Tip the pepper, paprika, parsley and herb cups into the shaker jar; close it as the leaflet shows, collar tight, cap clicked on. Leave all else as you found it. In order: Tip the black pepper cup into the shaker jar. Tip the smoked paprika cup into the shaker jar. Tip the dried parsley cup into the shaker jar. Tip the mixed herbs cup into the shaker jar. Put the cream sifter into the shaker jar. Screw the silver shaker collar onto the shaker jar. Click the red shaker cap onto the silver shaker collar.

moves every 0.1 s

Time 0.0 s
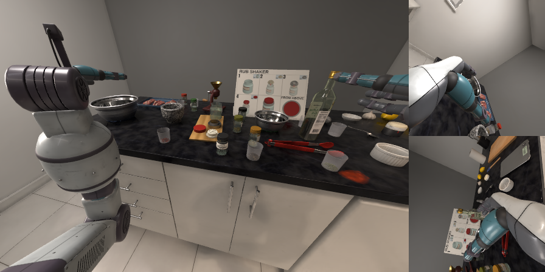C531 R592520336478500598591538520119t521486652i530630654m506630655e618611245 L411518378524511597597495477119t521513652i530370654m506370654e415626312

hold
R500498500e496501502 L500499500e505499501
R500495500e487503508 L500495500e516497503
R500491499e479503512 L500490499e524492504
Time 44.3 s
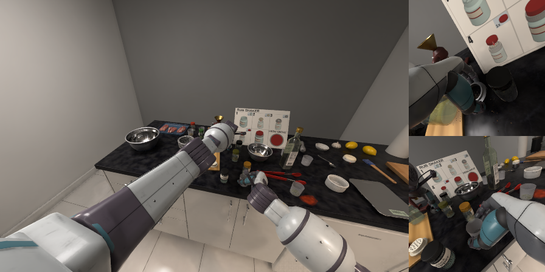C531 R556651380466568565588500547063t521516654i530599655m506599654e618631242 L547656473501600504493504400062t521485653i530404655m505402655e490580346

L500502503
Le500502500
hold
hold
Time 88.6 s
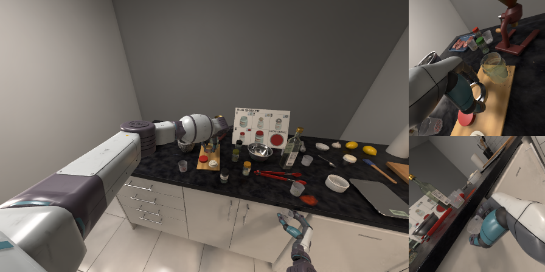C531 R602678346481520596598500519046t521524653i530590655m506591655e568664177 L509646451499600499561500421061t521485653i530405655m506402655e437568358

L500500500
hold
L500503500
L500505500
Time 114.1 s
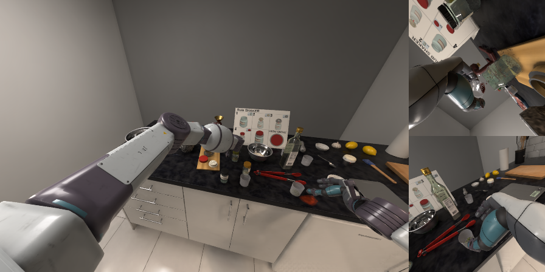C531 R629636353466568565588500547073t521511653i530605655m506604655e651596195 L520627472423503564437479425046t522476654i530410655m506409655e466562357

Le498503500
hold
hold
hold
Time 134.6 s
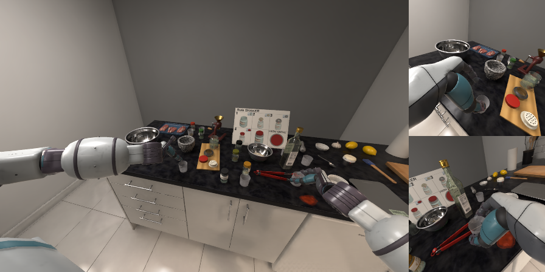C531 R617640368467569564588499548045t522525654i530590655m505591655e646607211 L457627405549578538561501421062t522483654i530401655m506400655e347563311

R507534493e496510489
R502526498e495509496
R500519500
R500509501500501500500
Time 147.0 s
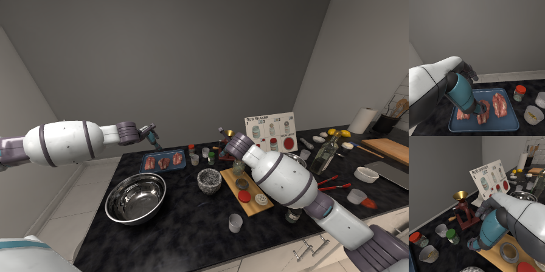C531 R527617400464581546578499563073t521512654i530604655m506605654e607609280 L430612417535587534544516412073t522489654i530395655m506396655e338553297

R442506526498497498500e453495535
R443512525497497498500e453495531
R444518524497496498500e452497527
R446523524497496498500e453498523
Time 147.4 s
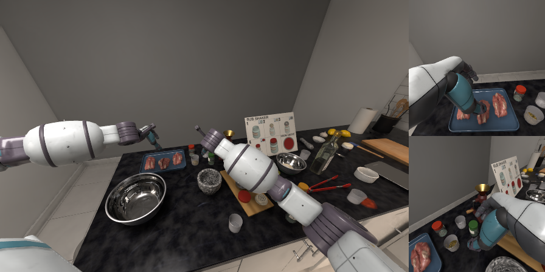C531 R506622410464584541575500566073t521512654i530604655m506605654e586606295 L430612417535587534544516412073t522489654i530395655m506396655e338553297

R450524522498496498500e455498519
R457521519498497498500e460496515
R469515514499498499500e474489513
R481509509500499499500e488485511
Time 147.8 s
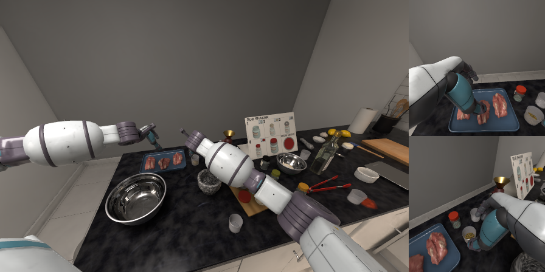C531 R488631419465587536572500569073t521511654i530604655m506605654e570604302 L430612417535587534544516412073t522489654i530395655m506396655e338553297

R492505504e497489506
hold
hold
hold
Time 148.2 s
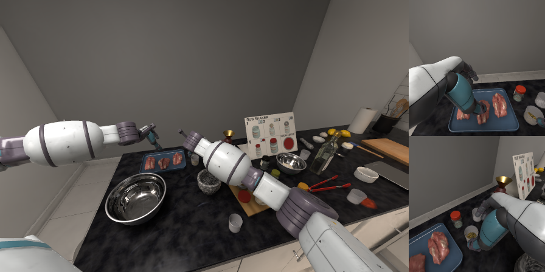C531 R486632420466587536572500570073t521511654i530604655m506605654e568601304 L430612417535587534544516412073t522489654i530395655m506396655e338553297

hold
hold
R498504503e499497502
R497510507e497493504
R495519511e496487507
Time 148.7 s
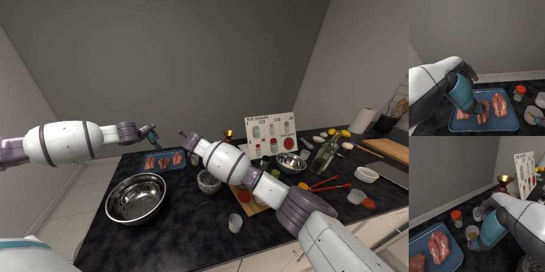C531 R485635421465587536572500570073t521511654i530604655m506605654e568599305 L430612417535587534544516412073t522489654i530395655m506396655e338553297

R493524512e495482509
R493529509e495481509
R494528506e494489506
R497525504e493501501
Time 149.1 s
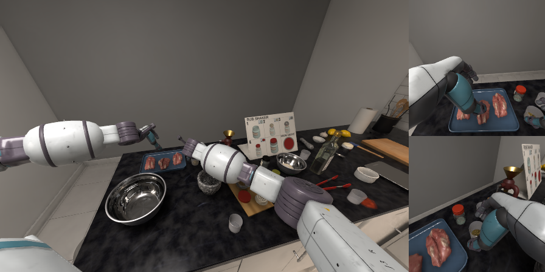C531 R483646425466587536572500570073t521511654i530604655m506605654e565593308 L430612417535587534544516412073t522489654i530395655m506396655e338553297

R498520503e493507498
R498512502e495505498
R498507501500499500500
R499505500
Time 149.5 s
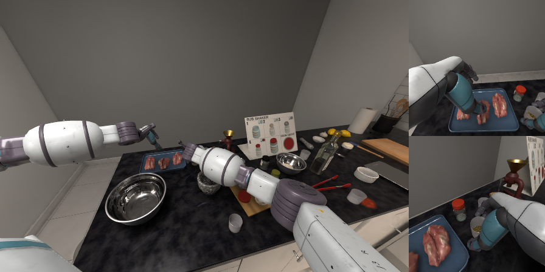C531 R482652426465587536572500570073t521511654i530604655m506605654e563595308 L430612417535587534544516412073t522489654i530395655m506396655e338553297

hold
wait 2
Rt500504500i499496500m500497500
Rt500508500i499493500m500493500
Rt500511500i500490500m500490500
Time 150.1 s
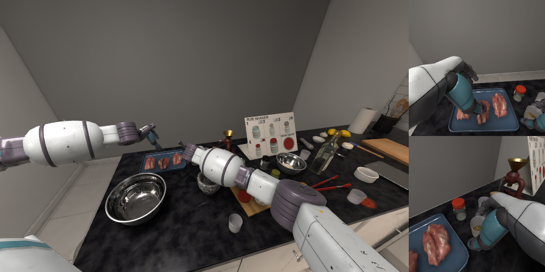C531 R482653426465587535571500570070t521513654i530602655m506604654e563595308 L430612417535587534544516412073t522489654i530395655m506396655e338553297

Rt500510500i500495500m500490500
Rt500503500i500495500m500495500
Rt500502500i500497500m500496500
Rm499500500
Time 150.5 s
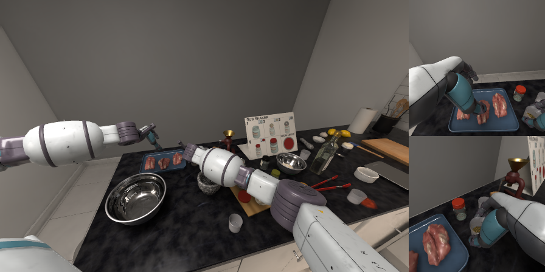C531 R482653426465587535571500570051t521522654i530593655m506593654e563595308 L430612417535587534544516412073t522489654i530395655m506396655e338553297

Rt500505499i500496500m500498500
Rt500501500i500499500m500499500
hold
hold
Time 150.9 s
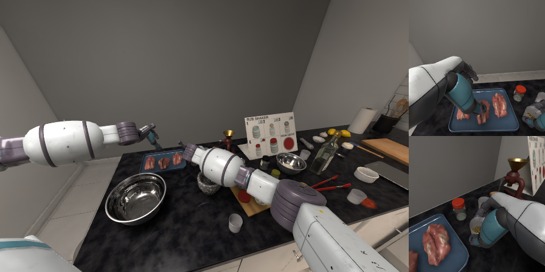C531 R482653426465587535571500570048t521524653i530591655m506592654e563595308 L430612417535587534544516412073t522489654i530395655m506396655e338553297

hold
Rt500501500i500499500
Rt500503500
Rt500506499i500496500m500498500
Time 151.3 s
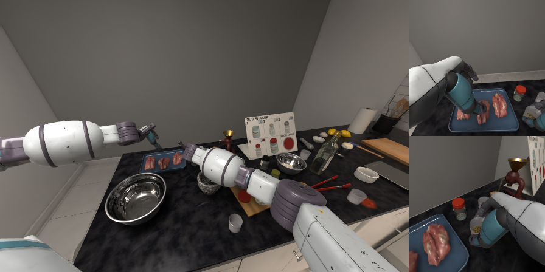C531 R482653426465587535571500570048t521524654i530591655m506592654e563595308 L430612417535587534544516412073t522489654i530395655m506396655e338553297

Rt501510498i500495499m500497499
Ri500495499
Rt500507499m500496499
Rt500505500
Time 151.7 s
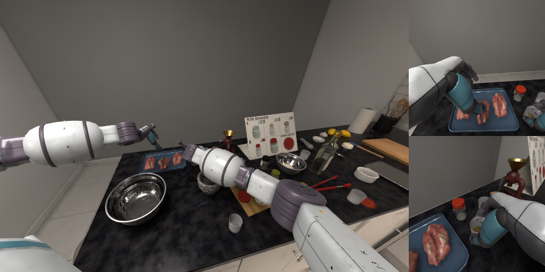C531 R482653426465587535571500570043t522527653i530590654m506592654e563595308 L430612417535587534544516412073t522489654i530395655m506396655e338553297

hold
Rt500504500i500497500m500498500
Rt500503499i500499500m500499500
R500497500
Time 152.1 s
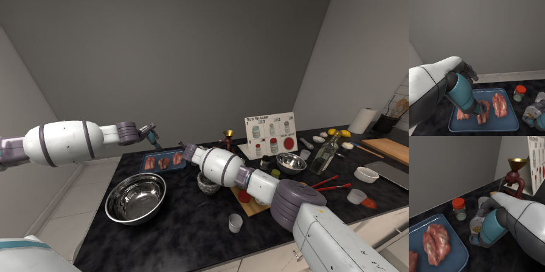C531 R482653426465587535571500570044t521526654i530589655m506591654e563595308 L430612417535587534544516412073t522489654i530395655m506396655e338553297

R500493500t500502499i500499500
R501484500t500502500
R501475500t500503500
R506463499500499498500t500504500m500498500e511480505
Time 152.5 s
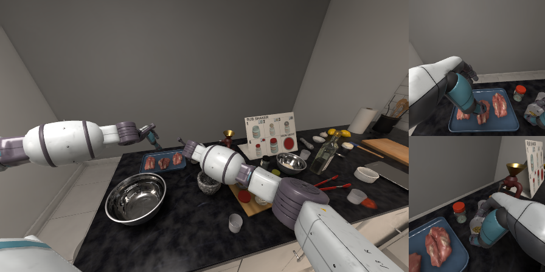C531 R482646426465587536571500570045t521525653i530589655m506591654e564593309 L430612417535587534544516412073t522489654i530395655m506396655e338553297

R512456497500498495500e517473506
R521453495501496491500t500503500m500499500e523469505
R528455493500494488500t500502500i500499500e527468503
R535458493500493486500e531467501
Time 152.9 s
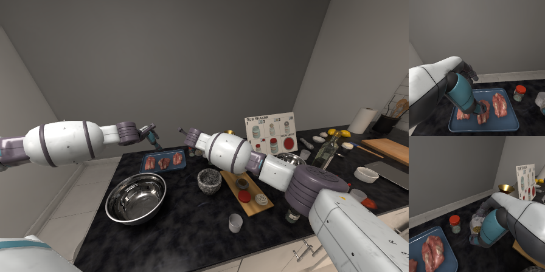C531 R490627424474590535567491574045t521525654i530590655m506591655e574581311 L430612417535587534544516412073t522489654i530395655m506396655e338553297

R539464492501493485500e534469497
R545476490501493484500t500502500e538475493
R550485489501493485500i500500499e540478489
R554494488500494485500e542483485
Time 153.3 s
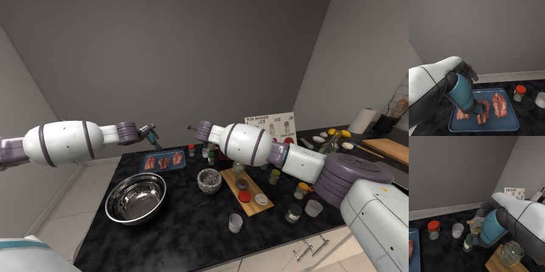C531 R510616419491593535555476580045t521525654i530590655m506591655e590570307 L430612417535587534544516412073t522489654i530395655m506396655e338553297

R556497488500494485500e542484482
R557501488500493485500t500501499e542486480
R556502488501493485500t500502499e540486478
R554506488501493484500e537488477
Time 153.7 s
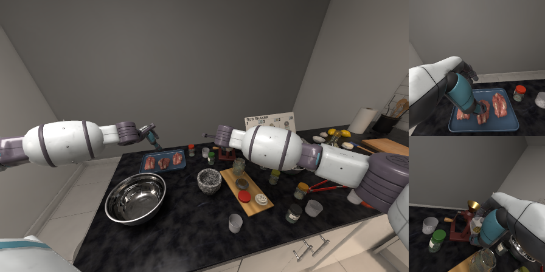C531 R531616414507593535542465584046t521525653i530590654m506592655e607563299 L430612416535587534544516412073t522489654i530395655m506396655e338553297

R552511489501492483500t500505499i500497500m500498499e533491477
R548517489501492483500t500508499i500495500m500496499e529495479
R543520490501493483500t500510499i500494500e524497481
R533519493500494487500e517499486
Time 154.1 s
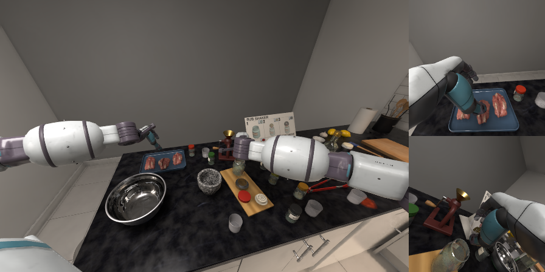C531 R553621409525589539522456587044t521526653i530589654m506591654e620561290 L430612417535587534544516412073t522489654i530395655m506396655e338553297

R521513496500496491500t500507499i500496499e511499491
R510507497500498495500t500505499i500498499m500498499
Rt500503500i500499500
Rt500502500
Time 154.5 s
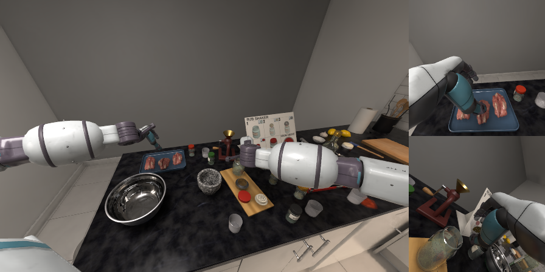C531 R562626407534585541512454588044t521526653i530589654m506591654e623561287 L430612416535587534544516412073t522489654i530395655m506396655e338553297

Ri500499500
Ri500499500m500499500
Rt500502500
Ri499500500
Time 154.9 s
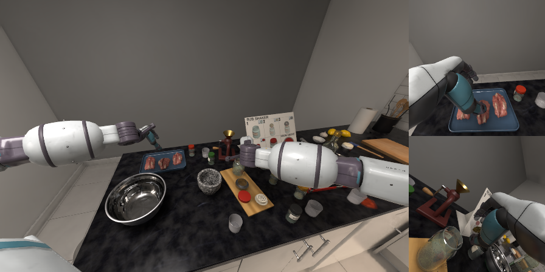C531 R562626407533585540512454588045t521525653i530589655m506591654e623561287 L430612416535587534544516412073t522489654i530395655m506396655e338553297

hold
hold
Rt500502500
Ri501500500
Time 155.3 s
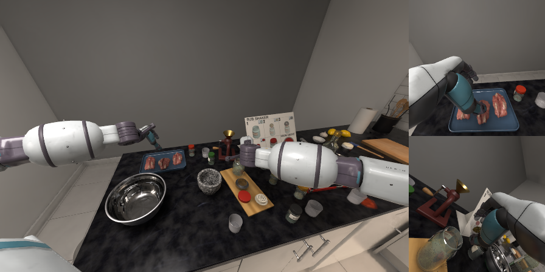C531 R562626407533585540512454588045t521525654i529590655m505591654e623561287 L430612416535587534544516412073t522489654i530395655m506396655e338553297

hold
hold
Rt500501499
R500500500500499499500
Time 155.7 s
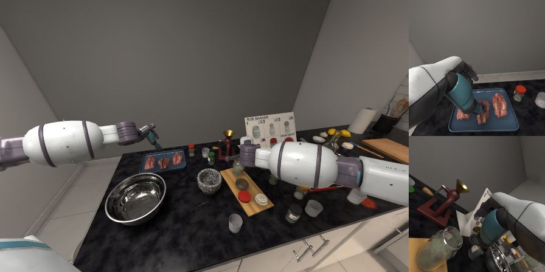C531 R562626407533585540512454588045t521525654i530590655m506592654e623560287 L430612416535587534544516412073t522489654i530395655m506396655e338553297

R499501500501498495500
R497502500501496489500t500503500i500499500
R494505500501492482500t500507499i500497499m500497499
R493506500502489476500t501509499i500495499e490489509
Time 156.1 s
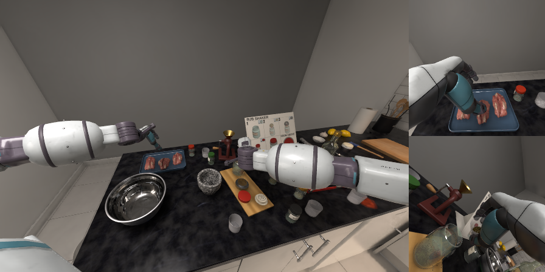C531 R561626407543579544499452588045t521525653i530590655m505591654e621559289 L430612416535587534544516412073t522489654i530395655m506396655e338553297

R491506499502488473500t500507499e488487511
R490504498502488473500t500506500i499497500e487487511
R490505497502488474500t500504500i499498500e488489510
R491503498502489475500i500499500m501498500e489489509
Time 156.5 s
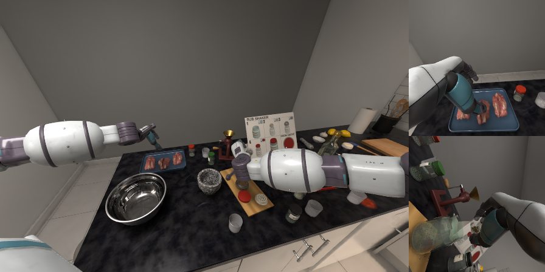C531 R559628407560559554468456584043t521526653i530589654m505591654e616554293 L430612417535587534544516412073t522489654i530395655m506396655e338553297

R492503498501490478500t500503499e490490508
R493503498501491480500t500502499m501499500e491490507
R494502498501492481500i499500500
R494502497501492481500t500501500m500499500e498501502
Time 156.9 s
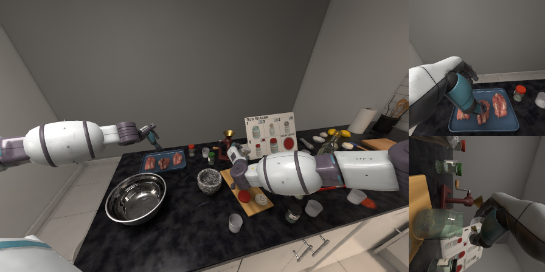C531 R556628407567535565441471576045t521525653i530589655m506592655e612550297 L430612417535587534544516412073t522489654i530395655m506396655e338553297

R495502497501491481500t500502500m500498500e503508498
R497504497501491481500t500504500i500498500e507512495
R497501498502491481500e505509495
R497503497502491481500t500503500i501499500e507511494
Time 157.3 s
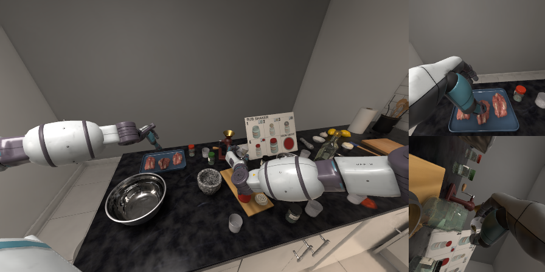C531 R553628406565515575426489566044t521526653i530589655m506591655e613554295 L430612417535587534544516412073t522489654i530395655m506396655e338553297

R497503497502491481500t500502500e507508494
R498504496501492481500e509510493
R498500497502492481500t500502500e509507493
R499503497501492484500m500499500e508508493
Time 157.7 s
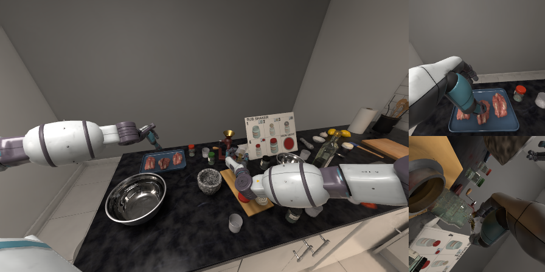C531 R552628405556496583418510556045t521525654i530589655m506591655e617558292 L430612417535587534544516412073t522489654i530395655m506396655e338553297

R500502498501494488500t500502500i499500500e507507493
R500500499501497492500
Re502503498
R499500500500499499500m500499499
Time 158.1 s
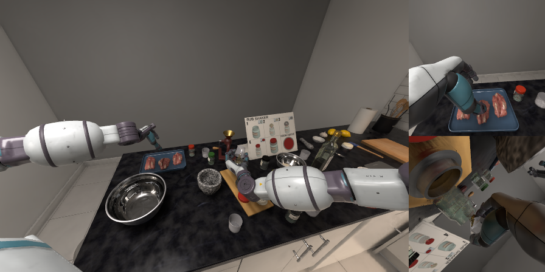C531 R551628405550488586417521552045t521525654i530590655m506592655e619560291 L430612417535587534544516412073t522489654i530395655m506396655e338553297

Rt500501499
hold
hold
Rt500502500
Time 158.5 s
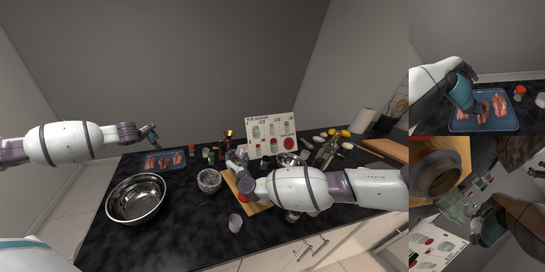C531 R551628405550488586417521551046t521525653i529590655m506592654e619560290 L430612417535587534544516412073t522489654i530395655m506396655e338553297

Rt500506500i500498500m500498500
Rt500508499i500496499m500497499
Rt500506499
hold
